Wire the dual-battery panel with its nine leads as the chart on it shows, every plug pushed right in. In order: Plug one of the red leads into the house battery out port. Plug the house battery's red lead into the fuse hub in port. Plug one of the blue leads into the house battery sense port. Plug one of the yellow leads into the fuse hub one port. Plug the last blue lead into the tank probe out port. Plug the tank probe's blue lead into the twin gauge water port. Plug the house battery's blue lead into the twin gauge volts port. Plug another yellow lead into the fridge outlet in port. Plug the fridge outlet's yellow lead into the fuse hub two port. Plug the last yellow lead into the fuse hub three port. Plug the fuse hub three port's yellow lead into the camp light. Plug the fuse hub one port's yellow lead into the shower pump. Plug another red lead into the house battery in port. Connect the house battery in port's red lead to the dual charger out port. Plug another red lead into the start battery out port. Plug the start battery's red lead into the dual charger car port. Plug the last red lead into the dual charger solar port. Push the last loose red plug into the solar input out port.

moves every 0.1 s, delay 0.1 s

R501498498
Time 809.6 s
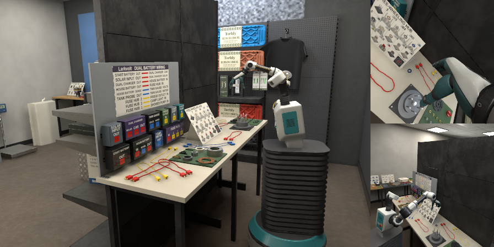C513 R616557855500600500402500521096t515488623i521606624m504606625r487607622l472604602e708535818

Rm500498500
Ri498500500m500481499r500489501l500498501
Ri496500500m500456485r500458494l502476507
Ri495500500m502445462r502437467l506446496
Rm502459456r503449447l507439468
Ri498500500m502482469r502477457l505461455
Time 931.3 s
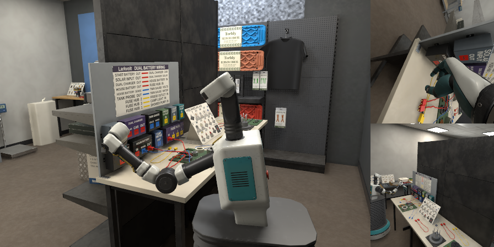C513 R425621577537587533427505568016t515525625i515569626m506543574r490540566l478539559e482627527

R502468499e503467502
R500472499e503469502
R500476499e504472501
R500479499e505474501
R501477499e504473501
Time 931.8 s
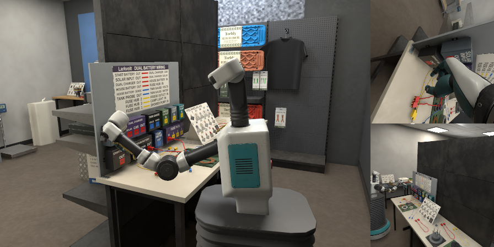C513 R425608577537587533427505568016t515525625i515569626m506543574r490540566l478539559e484612527

R501477499e504473501
R501477499e504473501
R500478499e504473501
R500481498e504475500
R500488498e504481500
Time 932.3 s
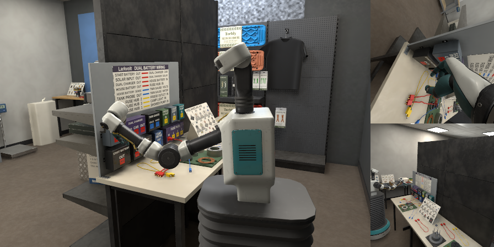C513 R425597577536587533427505568016t515525625i515569626m506543574r490540566l478539559e486599527

hold
hold
hold
R501497499500500500500
hold
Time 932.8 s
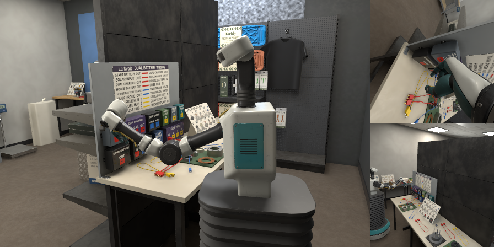C513 R425596577537587533427505568016t515525625i515569626m506543574r490540566l478539559e488595527

hold
B500499500
B498496501
B497493502
B496489502
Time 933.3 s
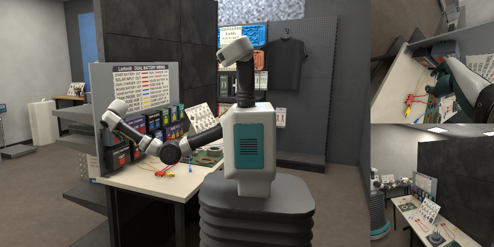C513 R425596577537587533427505568016t515525625i515569626m506543574r490540566l478539559e488595528

B495486503
B493482504
B492479504
B491476505
B489474506
